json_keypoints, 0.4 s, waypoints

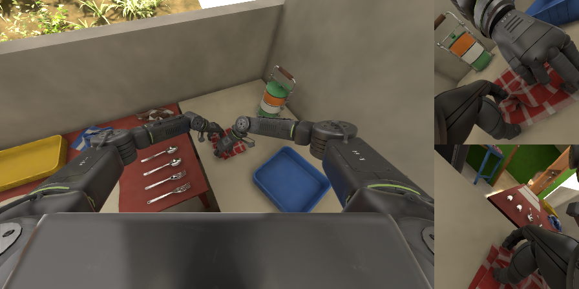R 445 -36 814, 0 0 -100, -40 92 0, 41, tips 12 12 104, 20 63 105, 5 68 105, -8 34 55, -18 33 50. L 541 10 815, 0 0 -100, -41 91 0, 44, tips 12 -11 104, 20 -68 105, 5 -68 105, -8 -34 56, -18 -33 50. Base. Head 0 60. Camera 121 0 1471, 50 0 -87, 0 -100 0
{"right": {"points": [445.4, -36.6, 933.7, 457.3, -64.1, 813.5, 433.1, -8.2, 813.8], "thumb": [12.3, 12.0, 104.0], "index": [19.6, 63.4, 105.2], "middle": [5.4, 67.6, 104.9], "ring": [-8.4, 33.8, 55.1], "little": [-17.6, 33.0, 49.7]}, "left": {"points": [541.3, 10.3, 935.2, 527.9, 39.2, 815.1, 554.0, -19.4, 815.3], "thumb": [12.3, -10.9, 104.5], "index": [19.9, -67.5, 105.4], "middle": [5.4, -67.7, 105.2], "ring": [-8.2, -34.0, 55.8], "little": [-17.8, -33.0, 50.0]}, "base": [0.0, 0.0, 0.000], "head": [0.000, 1.046]}

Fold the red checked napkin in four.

{"right": {"points": [445.3, -37.6, 931.9, 454.6, -59.5, 811.7, 434.9, -13.9, 812.1], "thumb": [13.3, 17.2, 104.0], "index": [19.3, 56.7, 104.8], "middle": [5.3, 62.9, 104.6], "ring": [-8.4, 34.7, 50.8], "little": [-17.9, 33.0, 46.1]}, "left": {"points": [541.6, 10.0, 935.1, 528.1, 39.1, 815.1, 554.3, -19.8, 815.2], "thumb": [12.5, -10.6, 104.5], "index": [19.9, -67.9, 105.4], "middle": [5.4, -68.0, 105.2], "ring": [-8.2, -34.1, 55.9], "little": [-17.5, -33.0, 49.9]}, "base": [0.0, 0.2, 0.001], "head": [0.002, 1.046]}
